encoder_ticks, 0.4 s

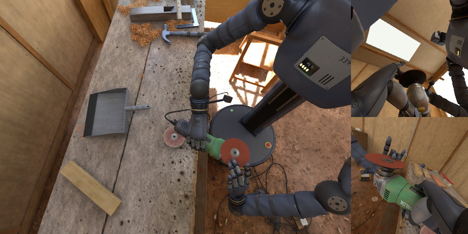R joints 15 36 -30 118 50 -53 10, 473 -76 119, 5 40 -91, 80 53 28, 27, tips 22 26 122, 18 74 124, 3 61 122, -11 65 121, -28 69 109. L joints 49 17 -95 42 31 113 59, 447 40 173, -38 -89 24, -14 -20 -97, 96, tips 10 18 120, 25 -132 109, 2 -87 125, -15 -88 122, -37 -121 88. Torso joints 721. Camera 659 -17 793, -23 -31 -92, -77 63 -1
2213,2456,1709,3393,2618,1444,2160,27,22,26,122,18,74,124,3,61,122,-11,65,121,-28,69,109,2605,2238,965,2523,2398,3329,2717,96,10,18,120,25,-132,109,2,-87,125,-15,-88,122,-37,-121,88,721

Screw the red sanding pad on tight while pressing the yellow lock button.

2213,2461,1718,3398,2646,1456,2155,12,22,72,98,20,42,114,5,56,120,-11,65,121,-28,68,109,2601,2236,963,2523,2398,3325,2718,96,13,24,117,25,-137,106,4,-92,125,-13,-94,121,-38,-125,83,722
